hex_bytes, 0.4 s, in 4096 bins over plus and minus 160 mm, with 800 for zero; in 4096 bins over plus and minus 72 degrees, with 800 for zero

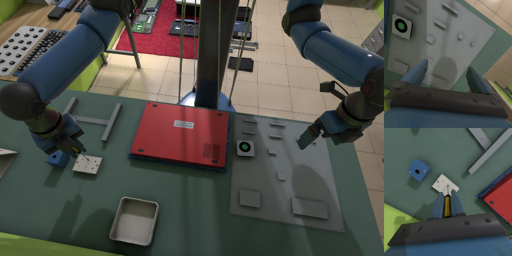R -325 540 247, 0 100 0, 74 0 67, 18. L 366 498 259, 0 100 0, 99 0 14, 94. Base. Camera 633, 1 86 52, 100 -2 0

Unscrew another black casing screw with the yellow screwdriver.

8037FB826800800800FFF800800800800800800000800800800
